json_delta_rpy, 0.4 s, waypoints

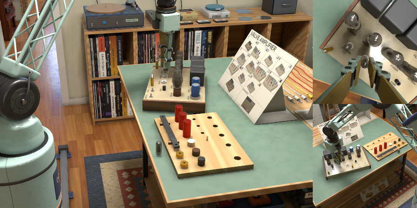R 662 463 127, 0 0 -100, 24 -97 0, 19. Camera 233 -1270 809, 19 87 -45, 98 -22 0

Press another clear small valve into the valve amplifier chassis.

{"arm": {"position": {"x": -0.1, "y": -0.2, "z": -7.2}, "grip": 0.00}}
